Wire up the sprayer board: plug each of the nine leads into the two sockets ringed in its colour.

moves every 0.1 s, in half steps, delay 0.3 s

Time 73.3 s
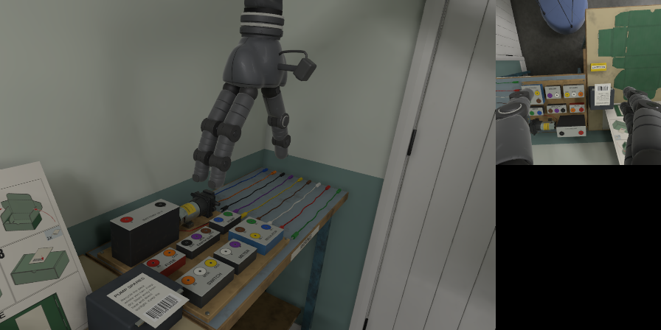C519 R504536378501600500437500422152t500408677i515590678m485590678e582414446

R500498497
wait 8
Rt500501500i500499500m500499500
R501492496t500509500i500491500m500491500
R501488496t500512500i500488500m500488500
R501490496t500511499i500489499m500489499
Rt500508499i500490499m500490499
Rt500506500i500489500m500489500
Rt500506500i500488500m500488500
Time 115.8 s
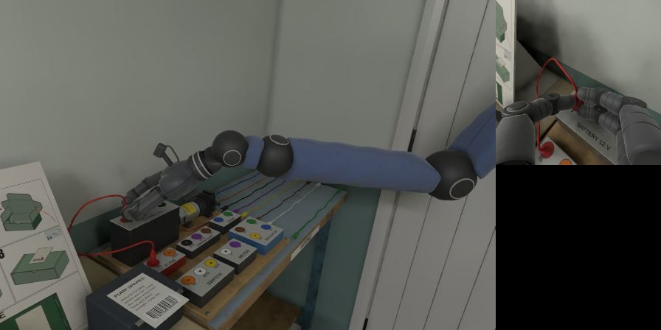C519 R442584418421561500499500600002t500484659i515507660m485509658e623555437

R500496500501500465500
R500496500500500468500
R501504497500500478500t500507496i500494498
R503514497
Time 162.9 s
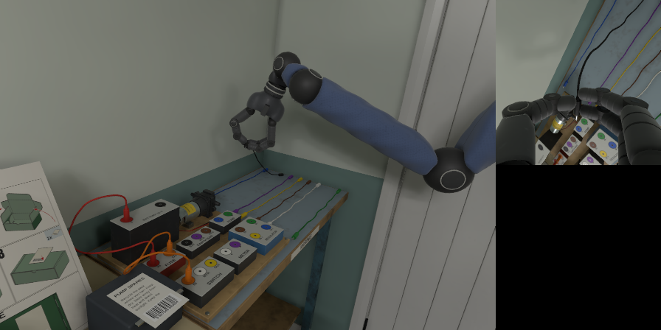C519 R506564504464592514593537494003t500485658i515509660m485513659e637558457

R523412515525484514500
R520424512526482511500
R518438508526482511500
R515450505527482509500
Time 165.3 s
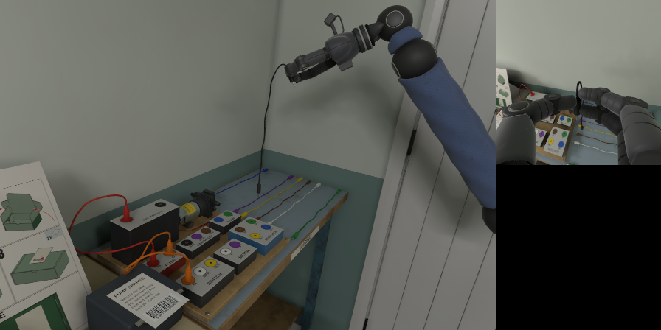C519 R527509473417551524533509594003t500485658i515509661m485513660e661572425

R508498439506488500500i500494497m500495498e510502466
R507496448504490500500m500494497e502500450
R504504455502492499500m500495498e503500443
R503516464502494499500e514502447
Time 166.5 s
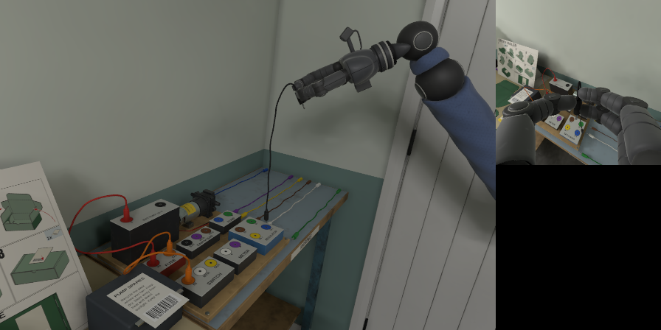C519 R528518445414550512514500599003t500485658i515509661m485513661e677575428

R423544472e465496475
R426548475501496502500
R430556474
R430560476
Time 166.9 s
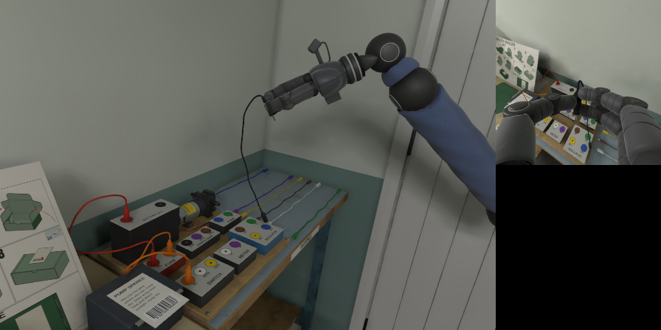C519 R511526439414550511512500599003t500486658i515509661m485513661e668573435

R434566481500498500500e476496482
R439572481500496500500e480496482
R443574481
R449576484501496502500
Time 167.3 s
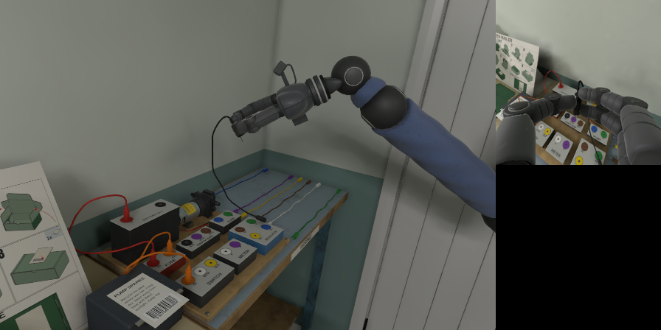C519 R494539434414550509511500599003t500486658i515509661m485513660e662572430

R456582485
R461586487500498500500e490498495
R465588488500498500500e489498500
R471590492500496500500e491498499
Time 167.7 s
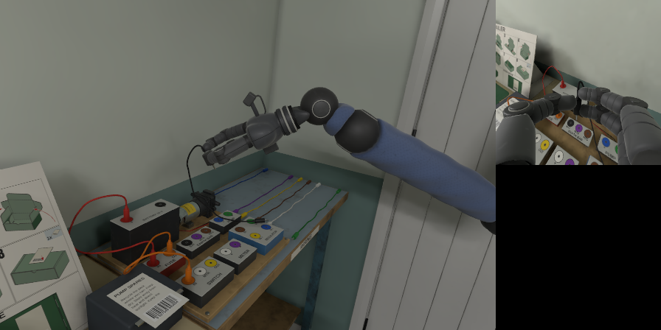C519 R480556430414550507508500600003t500486658i515509661m485513660e657571426

R476592494e495498498
R483588496e496498500
R490576497500498500500e497498503
R496560500
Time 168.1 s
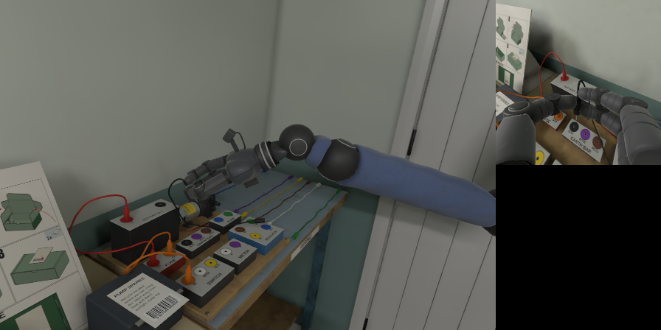C519 R472575428414550506506500600003t500486658i515509661m485513660e655571424

R498540501500498500500
R499522498t500505498i500494497m500495498
R502510499
hold
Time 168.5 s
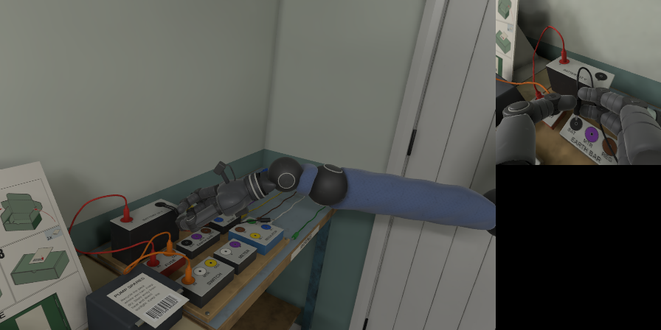C519 R469593427414550504505500600003t500486658i515509661m485513660e655570424

Rt500506497
R501496497
hold
hold
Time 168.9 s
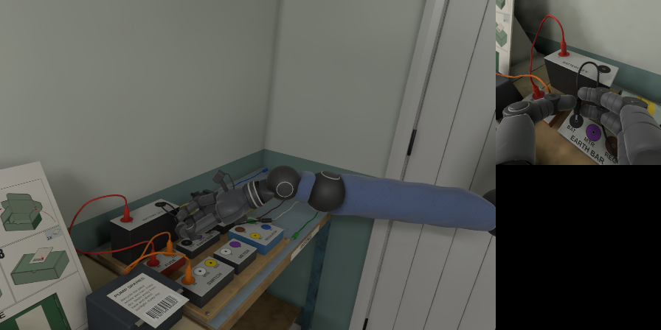C519 R468596427413550504504500600003t500485659i515509661m485513661e655571424

hold
hold
hold
R501498497
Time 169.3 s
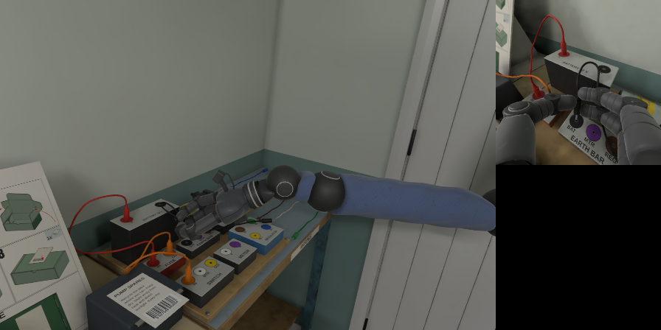C519 R468596427414550504504500600003t500485659i515509661m485513661e655571424

R502506499
R500514500t500505497i500495497
R499516498m500495497
R497510499t500504498m500496498
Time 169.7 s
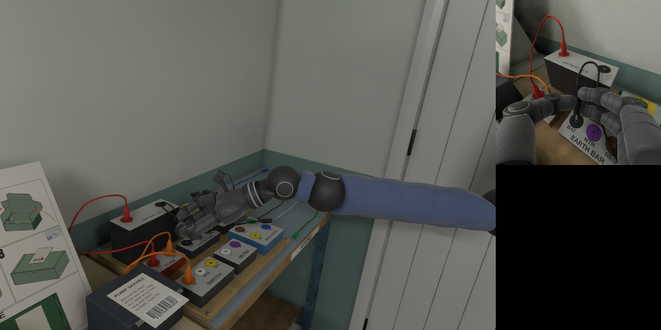C519 R468597427413550504504500600003t500485659i515509661m485513661e655571424

R497504499
R499502498
R507500497
R512496497i500496498
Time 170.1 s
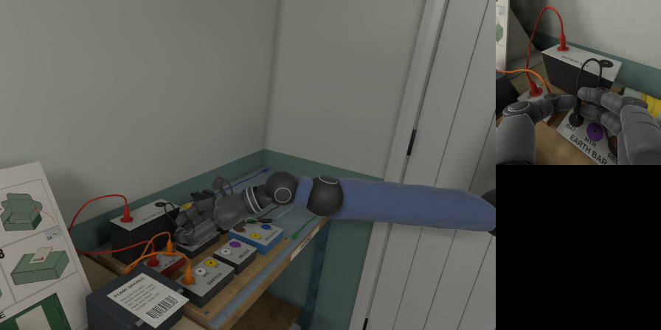C519 R468600427413550504504500600003t500485659i515509661m485513661e655570424

R514496499
R514496499
R514498497
R514502497i500496498
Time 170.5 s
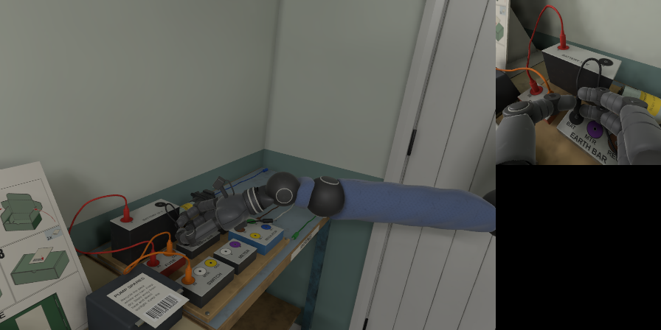C519 R469600427414550504504500600003t500485659i515508661m485512661e656571424

R514506497t500505497i500495498m500496498
R514508499t500506497e509504507
R514508499i500495498e510504509
R511504500499500498500
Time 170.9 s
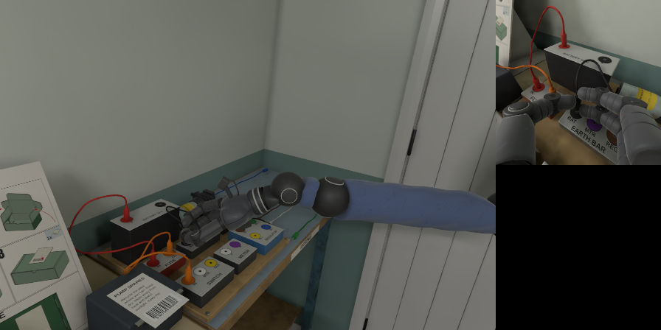C519 R471600427413550504504500600002t500485659i515508660m485512660e658571423

R506500500499500486500
R504498499500500472500
R501498497500500466500
R499496498499500464500
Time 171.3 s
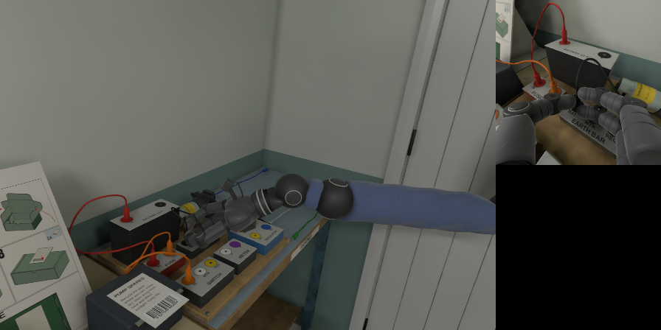C519 R474601427414552503504500600001t500484660i515508660m485509659e660572424

R500496500499500464500
R502496499500500466500
R501496497500500466500t500507496m500499500
R499498498500500466500
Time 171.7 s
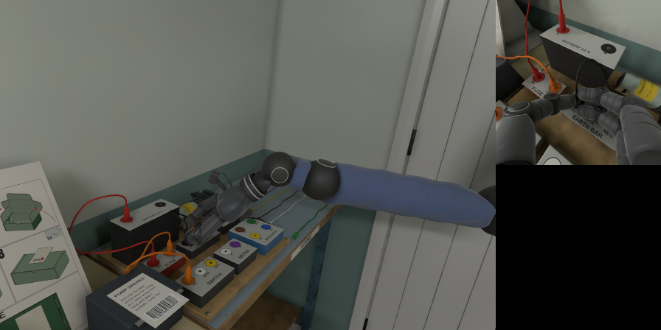C519 R474601427430571503504500600001t500484660i515508660m485508659e651569424

R499504498500500478500
R501514497
R504520499
R504522499
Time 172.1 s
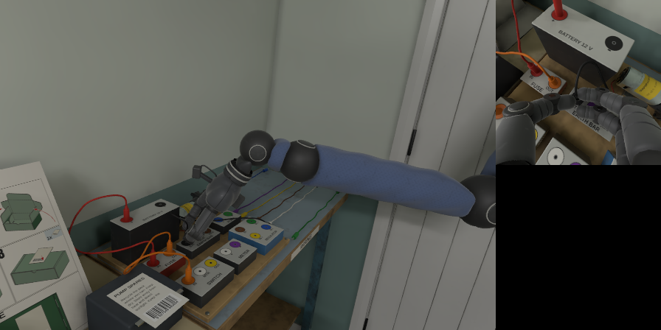C519 R474601427448586502504500600001t500484660i515507660m485508659e638564423

R504528499
R504532499
hold
hold
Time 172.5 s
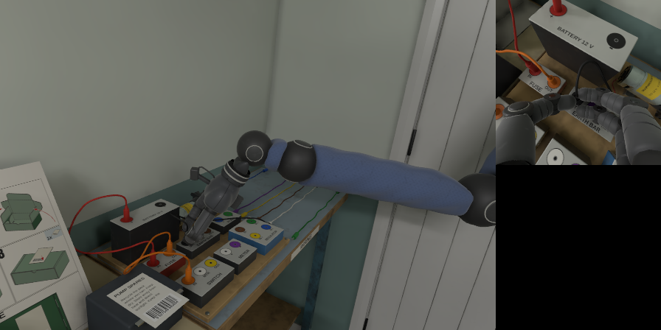C519 R474602427449586502504500600001t500485659i515508658m485508659e636563423

R505518496t500507497
R505508496t500504498i500498502m500503500
R505504496t500498499i500506502m500509501
R505502496t500494500i500511503m500512502
R506500498t500493501i500513503
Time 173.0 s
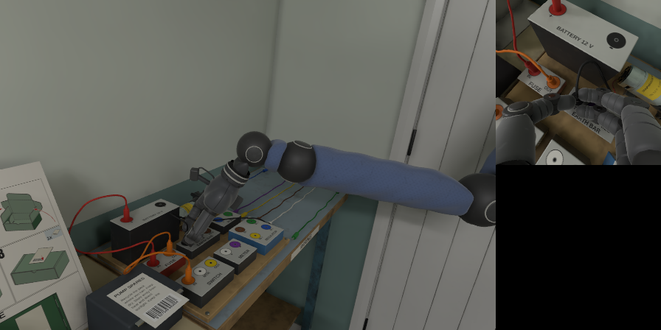C519 R474603427449586502504500600001t500484659i515509657m485508659e636563423

R506496498500500500500t500495500i500513504
R510488498i500510503e502500506
R514472499i500502501m500501500
R522458500i500499500
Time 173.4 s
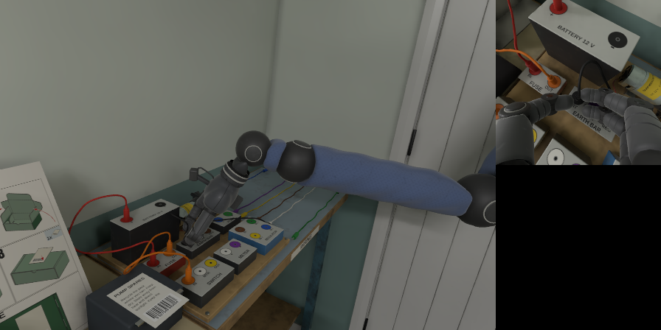C519 R474603427450587502504500600014t500480659i515514658m485518660e636563423

R527444498504500499500
R534436504515504490500i500498499
R540436510527506481500
R550442519531504475500
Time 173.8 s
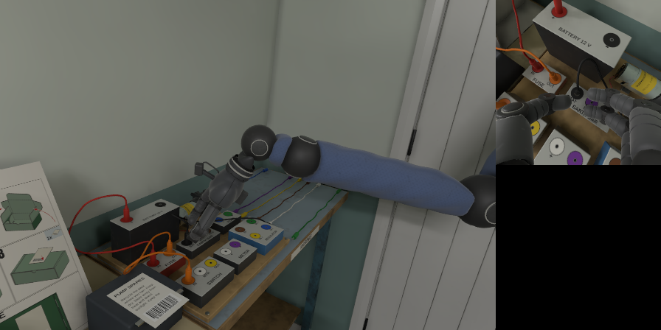C519 R477598427450586502504500600021t500478658i515522661m485520661e638564424

R569450533528498468500
R584460545519488460500
R591480552505478457500
R590508555491474456500
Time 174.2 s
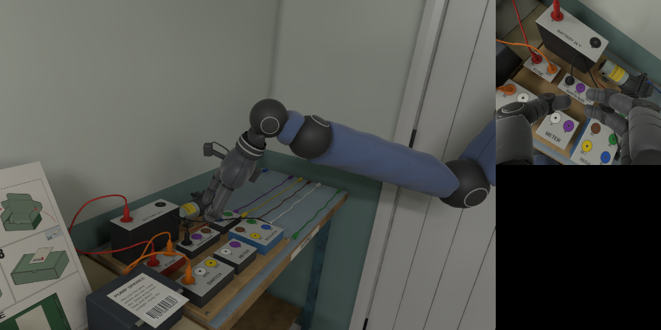C519 R487585430460590519506482598020t500478658i515521660m485520660e635560445

R579538555478472461500
R561560547472474468500
R535558525476482477500
R514538508485490489500
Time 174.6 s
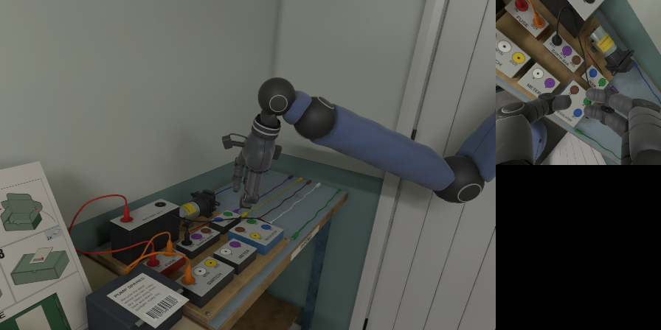C519 R506581441484597520486478597020t500478658i515521660m485520660e637561446

R504516500
R504502499501500497500
hold
hold
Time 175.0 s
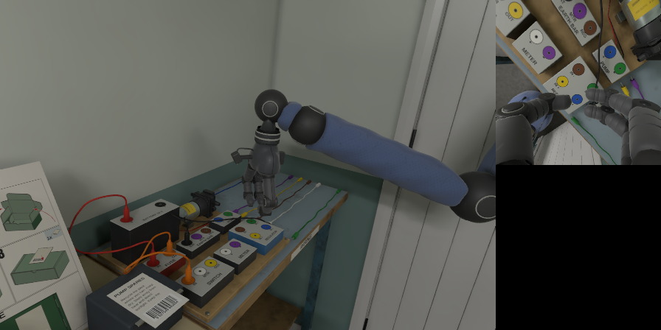C519 R515592448499600500470500595020t500478658i515521660m485520660e639564429

R503492501501508502500
R505486507500520506500
R511486517501534513500
R516490524501548514500
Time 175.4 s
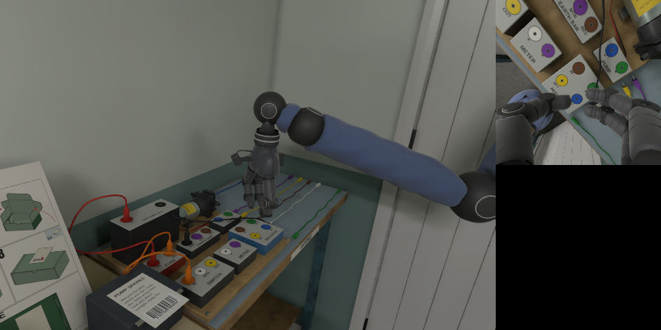C519 R515593448500600500470500595020t500478658i515521660m485520660e639564430

R517496528501556513500
R513498527499556509500
R513504527496556506500
R511508523491556505500
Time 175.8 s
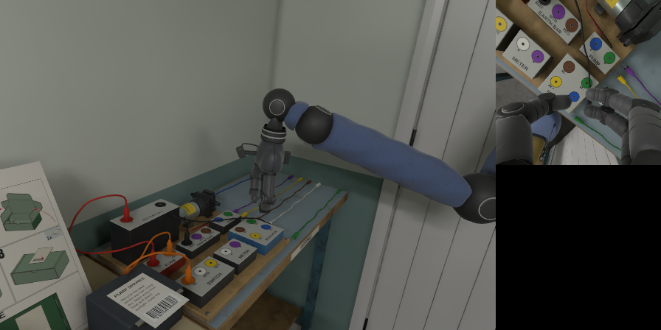C519 R517591452493600502495498600020t500478658i515520660m485520660e644566433

R511510522484554504500
R510512520480552504500
R508516514477550502500
R505516509477546501500
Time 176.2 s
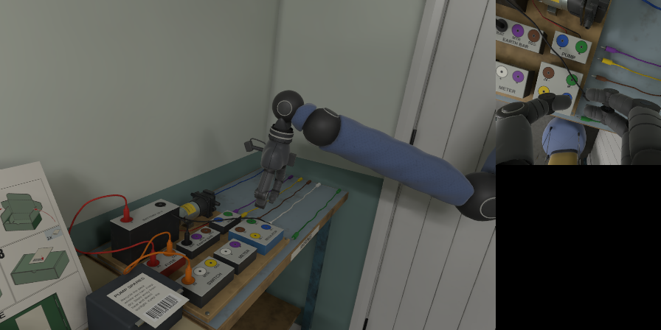C519 R519592458488599502538502593020t500478658i515520660m485520660e649567438

R503514503483532500500
R502510499492516501500
R501504497498506501500
hold
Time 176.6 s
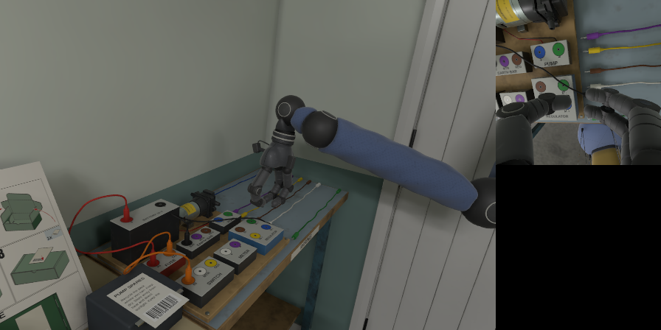C519 R521596462485598489570518570020t500478658i515520660m485520660e647568429

hold
R518494476507500491500
R533498453514498482500
R535524456518498480500
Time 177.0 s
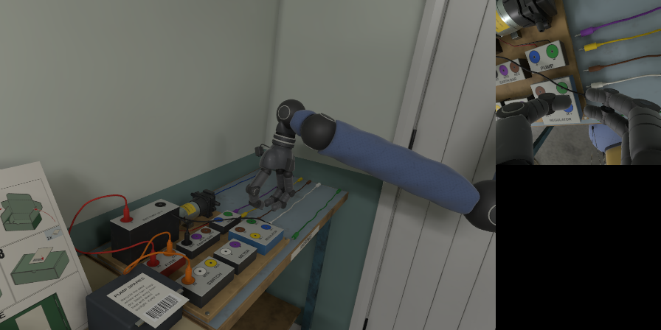C519 R521598462484598487575521563020t500478658i515520660m485520660e647568426

R524548469516498481500
R512536482510500487500
R503510492502500495500
hold
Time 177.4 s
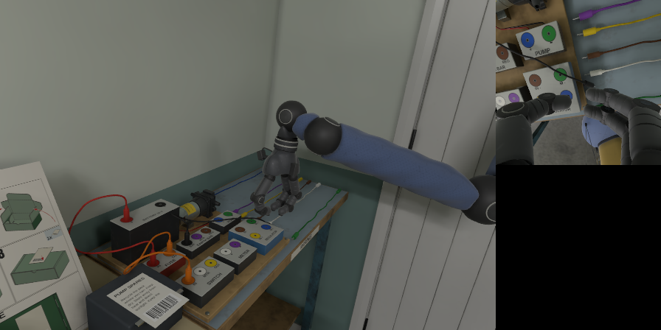C519 R526600455494600496576507565020t500478658i515520660m485520660e652568438

hold
hold
hold
R502490499499492503500
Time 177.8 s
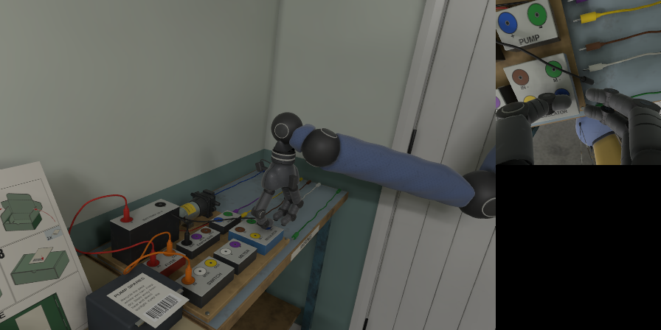C519 R528605453500600500576500565020t500478658i515520660m485520660e652568443

R500484500498480505500
R497478499499464509500
R494476500501452513500
R488476503500446511500
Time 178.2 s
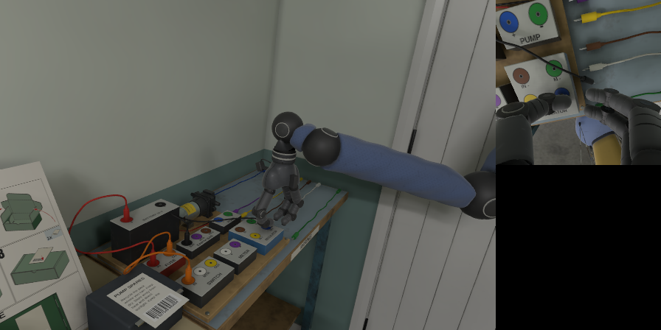C519 R528604453499600500574501567020t500478658i515520660m485520660e652568442

R483480507503444507500
R478484509507444506500
R476488509507444508500
R477492507506446510500
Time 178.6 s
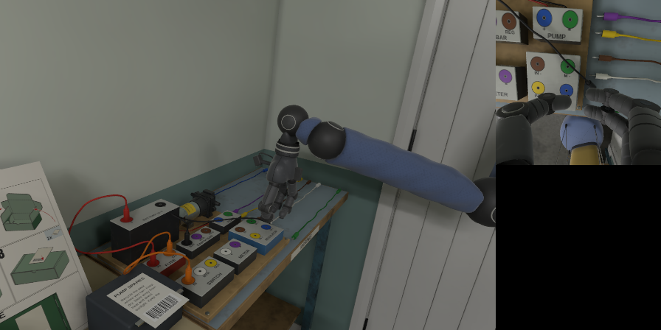C519 R526600454492600497547506588020t500478658i515520660m485520660e653569434

R479496506506446515500
R481500507504448520500
R485506506502452523500
R491508504501468519500
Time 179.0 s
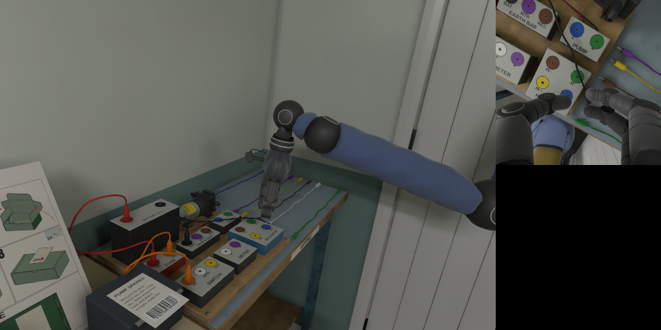C519 R520598456488599497506504600020t500478658i515520660m485520660e649569429

R496506500500484511500
hold
R500498500
hold
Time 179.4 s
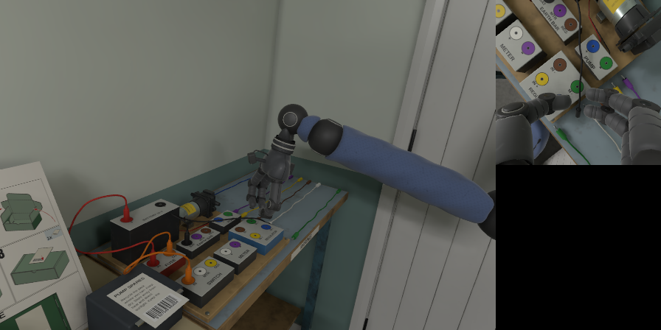C519 R516599458475597492471501596020t500478658i515520660m485520660e649568415

hold
R498510494
R493522494
R493524494
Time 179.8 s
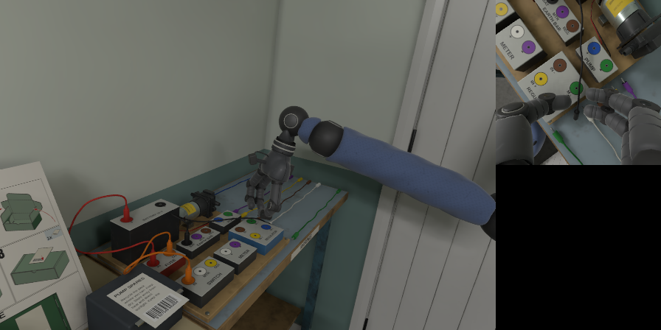C519 R516600458474596491469500595020t500478658i515520660m485520660e648568413

R496518495
R499510498
hold
Rt500500501
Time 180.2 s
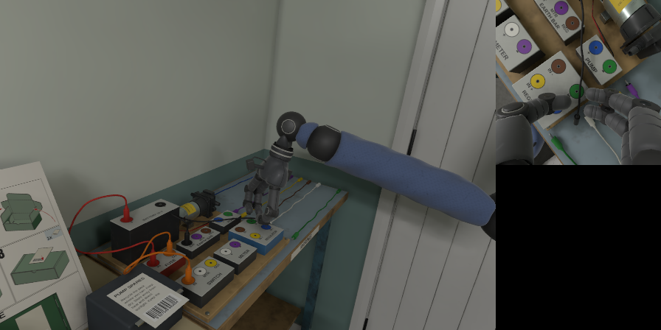C519 R514604458474596491469500595020t500478658i515520660m485520660e648568413

hold
Rt500503501i500496500m500495499
Rt500504501i500495500
Rm500495500
Rt500503501i500495500m500495500
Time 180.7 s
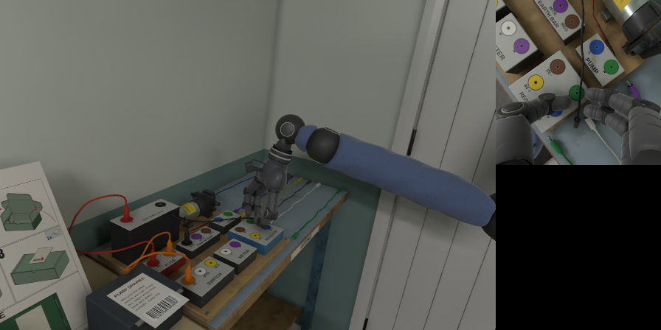C519 R514605457474596491469500595020t500478658i515520660m485520660e648568413

Ri500495500m500495500
R501500497t500503501i500495500m500501500
Rt500503501i500495500m500501499
Rt500503501i500495500
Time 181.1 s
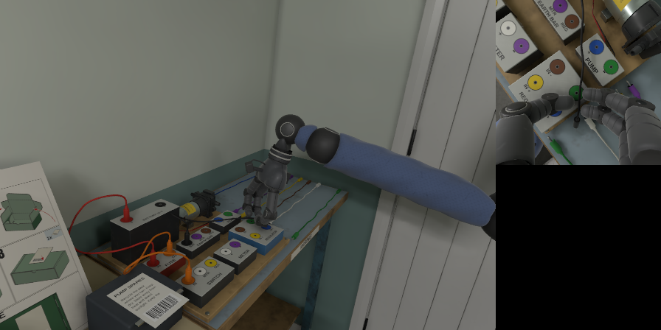C519 R514605458474596491469500595009t500483658i515514660m485515660e648568413

Rt500503501i500495500
Rt500503501i500495500
Rt500503501i500495500
Rt500503501
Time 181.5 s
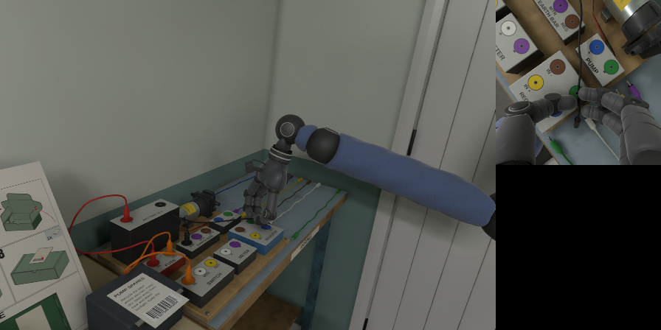C519 R514605457474596491469500595003t500486658i515508660m485516660e648568413

Rt500503501
Rt500503501
Rt500503500
Rt500499500
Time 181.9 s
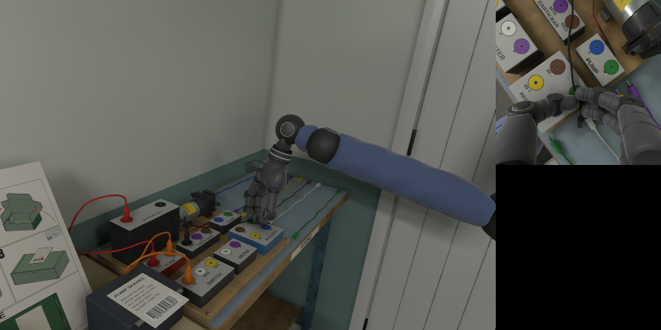C519 R514605457474596491469500595000t500490658i515505661m485516660e648568413

Rt500502498i500495497m500497498
Rt500505497i500493496m500495498
Rt500506497i500493496m500494498
hold
hold
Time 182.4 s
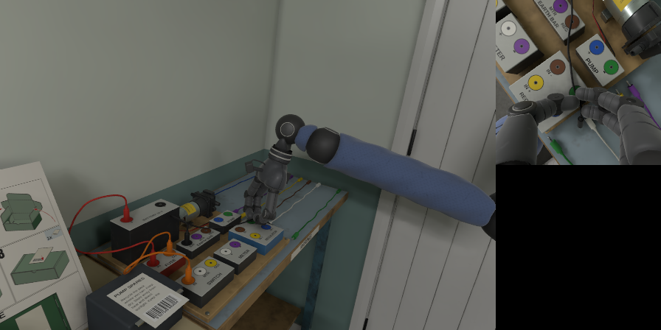C519 R514605457474596491469500595000t500490658i515505661m485516660e648568413

hold
R503494497
R506488498
R508476499t500506497
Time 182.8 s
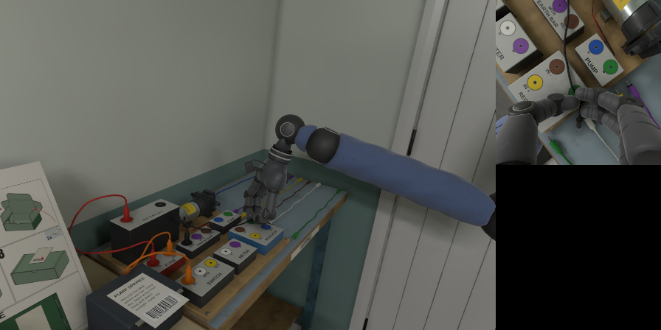C519 R514605458474596491469500595000t500491657i515504660m485514659e648568413

R508466499t500505497
R506454500t500503498i500495497m500501500
R504450499t500502499i500495498m500501501
R501466497
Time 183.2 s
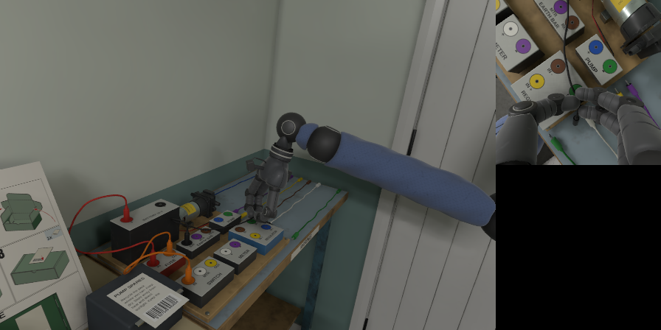C519 R515603458474596491469500595000t500491658i515504661m485511658e649568413

hold
hold
hold
hold
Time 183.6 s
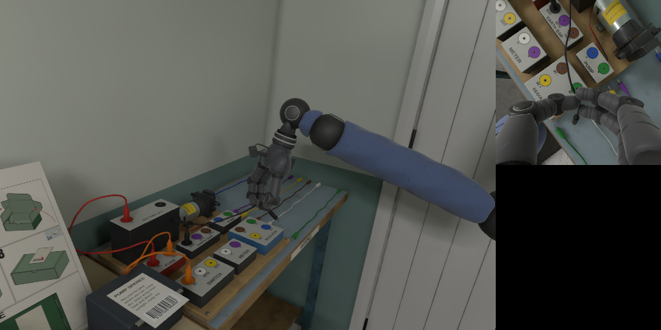C519 R515595458474596491469500595000t500491658i515504661m485512659e647568414

hold
hold
R497482493503500492500
R490470485505500485500e472490543
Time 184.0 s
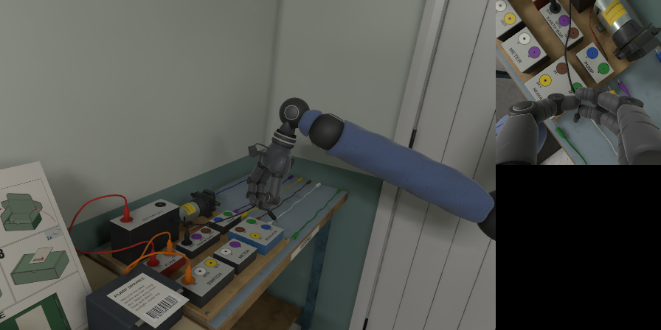C519 R515595458474596491469500595000t500491658i515504661m485512659e647568414

R481474473506500483500t500503498e458482546
R471482458507500480500t500504498i500495497m500499499e448478544
R464494447507500478500i500494497m500498499e442472538
R464506445505500479500t500505497i500494496
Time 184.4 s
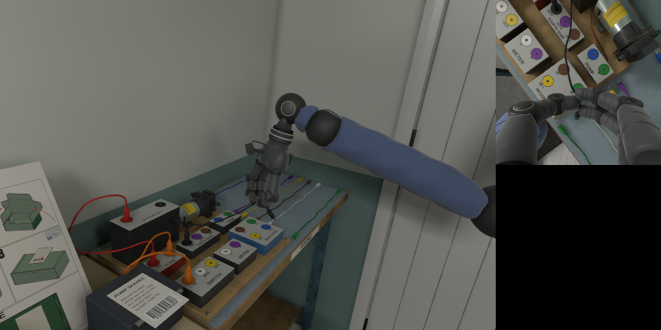C519 R514592456479598493469500595000t500491658i515504661m485512659e645567419

R472520455504500483500t500506497i500493496m500497499
R482532471503500490500t500507496i500492495
R487540484m500498499
R488540492m500498499
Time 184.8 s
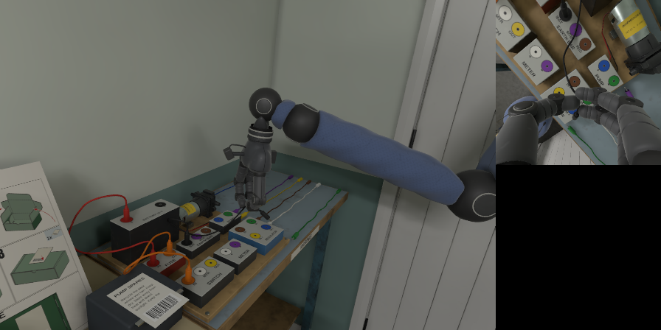C519 R507592446495600499469500595000t500491658i515504661m485511659e634562428

R492532495
R492524495i500493496m500499500
R496514495t500505497i500494496
R499508496t500503498i500496497m500502501
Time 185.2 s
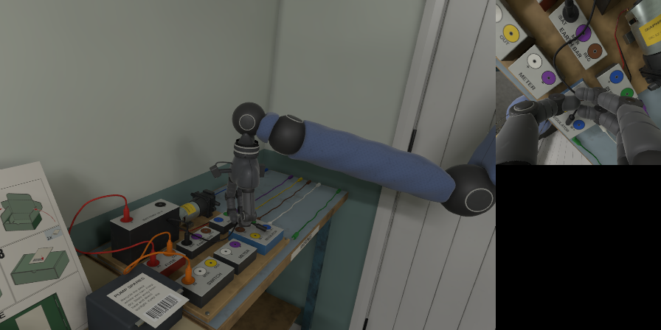C519 R504601442500600500469500595000t500492658i515504661m485509658e630560428

hold
hold
hold
hold
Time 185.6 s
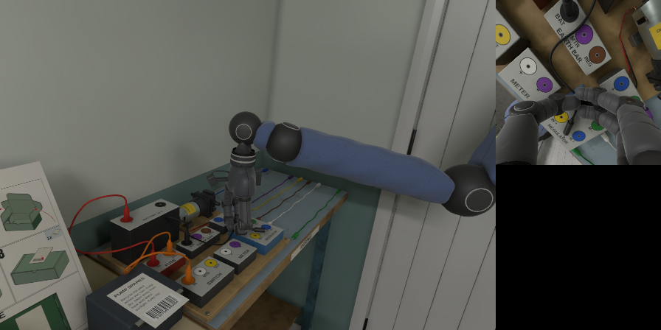C519 R502605442500600500469500595000t500492658i515504661m485509658e630560428

hold
hold
Rt500501499i500497498m500501500
Rt500495500i500505499m500505501
